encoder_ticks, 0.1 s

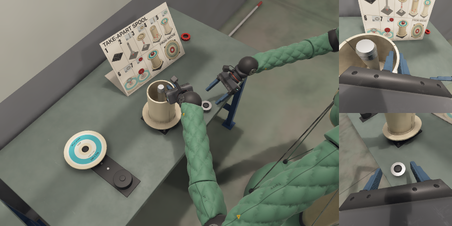R joints 16 32 -52 113 -145 43 -4, 611 43 85, 41 69 -60, 86 -52 0, 78. L joints 33 51 -59 113 23 -35 -143, 765 173 187, 71 -46 -53, -54 -84 0, 13. Torso joints 871. Camera 326 867 1258, 29 -45 -84, -84 -54 -1
2230,2412,1453,3336,402,2532,2002,78,2426,2632,1380,3332,2311,1655,419,13,871

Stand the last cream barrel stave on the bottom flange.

2230,2412,1453,3336,402,2532,2002,78,2428,2633,1379,3332,2314,1655,418,29,871
